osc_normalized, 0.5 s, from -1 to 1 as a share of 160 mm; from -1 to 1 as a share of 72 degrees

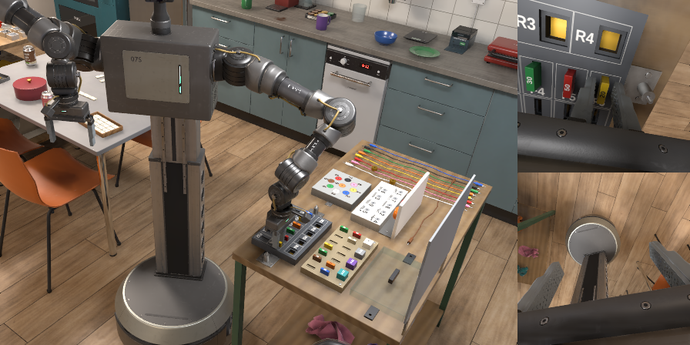R 379 -199 355, 0 0 -100, 0 -100 0, 110. L 360 446 18, 0 0 -100, 86 -51 0, 22. Base. Camera 1693 431 1169, -83 -4 -55, -9 99 6

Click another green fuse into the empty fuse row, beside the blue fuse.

[0.000, 0.000, 0.000, 0.000, 0.000, 0.000, -1.00, -0.071, 0.145, 0.197, 0.000, 0.000, 0.000, 0.61, 0.000, 0.000, 0.000]
